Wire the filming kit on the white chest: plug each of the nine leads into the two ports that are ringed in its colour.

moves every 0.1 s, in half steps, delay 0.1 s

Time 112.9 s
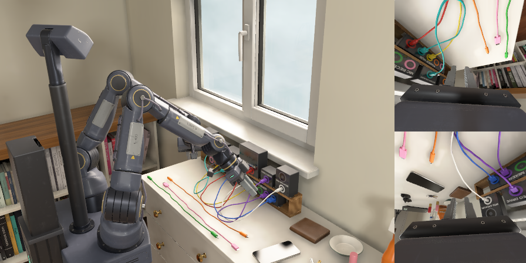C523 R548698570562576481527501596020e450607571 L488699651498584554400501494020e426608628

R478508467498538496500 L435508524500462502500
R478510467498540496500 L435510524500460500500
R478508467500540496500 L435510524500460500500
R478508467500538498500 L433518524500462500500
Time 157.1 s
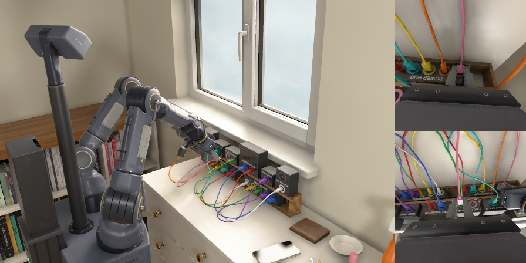C523 R516697640546584530446500584013e456607566 L508723688545584530446500584017e428621653

L508500503502500496500
L498502496500500498500
L496502494
hold
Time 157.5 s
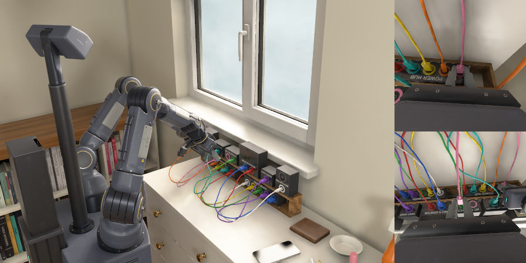C523 R517698640545584529446500584013e456607566 L508723688546584530446500584017e428620652

hold
L498502496500500500510
L498502496500500500507
hold
hold
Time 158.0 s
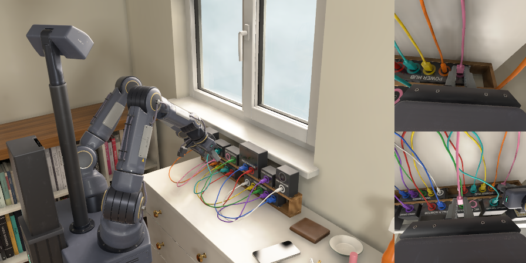C523 R516697640546584529446500584013e456606566 L508723688546584530446500584017e428620652

hold
hold
L498498496
L489484491
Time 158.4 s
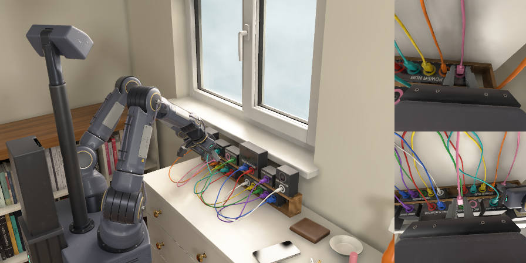C523 R516697640546584529446500584013e456606566 L508723688546584530445500584024e428620652

L479464485
L471440480e444460495
R500500500 L465424478e428456494
R501504520 L455412487e416454495
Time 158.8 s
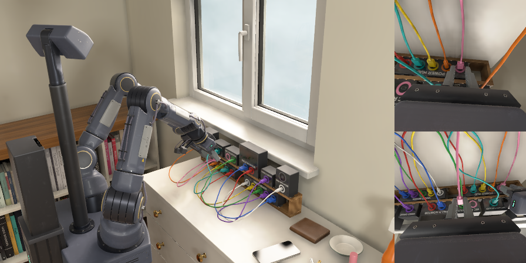C523 R516697640546584529446500584013e456607566 L504713685546584530446500584024e418612650

R505510544 L448412497e408458496
R512520565 L435430522e410470504
R519530575 L424448543e412480509
R522536557 L419460555
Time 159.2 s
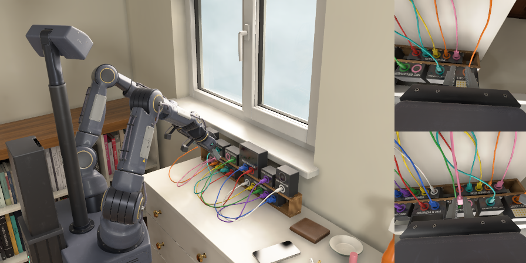C523 R518700651545584529446500584013e459614576 L491696687546584530445500584024e399606650

R520536527 L423464555
R512522505 L438472540
R504508500 L458480527
L481492511
